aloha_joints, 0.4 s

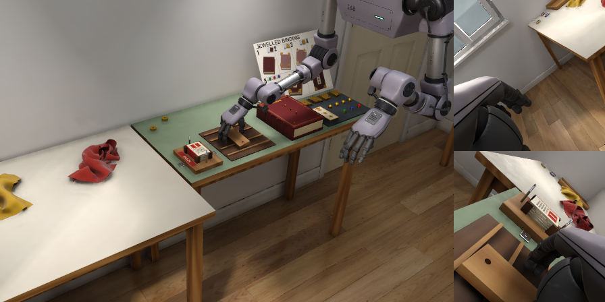R joints -13 2 88 -1 -35 -2, 403 -291 21, 7 -7 -100, 100 4 6, 67, tips 14 0 123, 24 82 125, 5 82 125, -11 40 65, -27 38 59. L joints -14 9 138 5 -87 6, 370 290 272, 0 0 -100, -100 0 0, 96, tips 15 12 123, 26 -105 124, 5 -106 125, -16 -106 122, -40 -102 103. Torso joints 712. Base. Camera 1403 1007 1039, -50 -67 -55, -81 58 4
[-0.242, 0.151, 2.408, 0.096, -1.515, 0.112, 1.00, 0.015, 0.012, 0.123, 0.026, -0.105, 0.124, 0.005, -0.106, 0.125, -0.016, -0.106, 0.122, -0.040, -0.102, 0.103, -0.222, 0.030, 1.543, -0.023, -0.609, -0.032, 0.70, 0.014, 0.000, 0.123, 0.024, 0.082, 0.125, 0.005, 0.082, 0.125, -0.011, 0.040, 0.065, -0.027, 0.038, 0.059, 0.712, 0.000, 0.000, 0.000]

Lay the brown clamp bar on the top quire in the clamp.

[-0.242, 0.151, 2.409, 0.096, -1.516, 0.112, 1.00, 0.015, 0.012, 0.123, 0.026, -0.105, 0.124, 0.005, -0.106, 0.125, -0.016, -0.106, 0.122, -0.040, -0.102, 0.103, -0.214, 0.038, 1.549, 0.002, -0.665, 0.012, 0.79, 0.014, 0.000, 0.124, 0.025, 0.089, 0.125, 0.005, 0.089, 0.125, -0.011, 0.040, 0.066, -0.027, 0.038, 0.059, 0.712, 0.000, 0.000, 0.000]
